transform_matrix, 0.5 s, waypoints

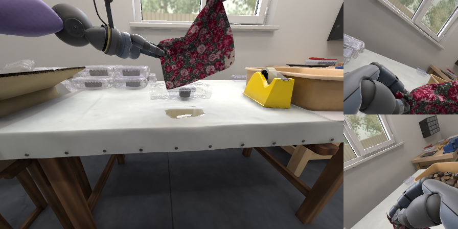R 695 -152 1064, 79 42 -44, 46 -89 -1, 0, tips 18 39 106, 26 42 107, 7 42 107. L 694 -6 930, -2 -95 -31, -100 2 2, 0, tips 16 -34 106, 26 -41 107, 7 -41 107. Head -5 23. Camera 281 -7 909, 92 -7 -40, -8 -100 0
right matrix: 0.397 0.464 0.792 0.695 0.200 -0.886 0.419 -0.152 0.896 -0.008 -0.444 1.064; gripper: 0.000; thumb: 0.018 0.039 0.106; index: 0.026 0.042 0.107; middle: 0.007 0.042 0.107
left matrix: 0.015 -1.000 -0.025 0.694 -0.311 0.019 -0.950 -0.006 0.950 0.022 -0.311 0.930; gripper: 0.000; thumb: 0.016 -0.034 0.106; index: 0.026 -0.041 0.107; middle: 0.007 -0.041 0.107
head: -0.080 0.401

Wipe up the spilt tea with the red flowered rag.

right matrix: 0.362 0.609 0.706 0.694 0.273 -0.793 0.544 -0.170 0.891 -0.004 -0.454 1.029; thumb: 0.022 0.072 0.086; index: 0.026 0.019 0.091; middle: 0.007 0.028 0.099
left matrix: 0.034 -0.999 0.025 0.697 -0.568 -0.040 -0.822 0.018 0.822 0.014 -0.569 0.969; thumb: 0.021 -0.067 0.086; index: 0.026 -0.018 0.091; middle: 0.007 -0.027 0.099
head: -0.080 0.404
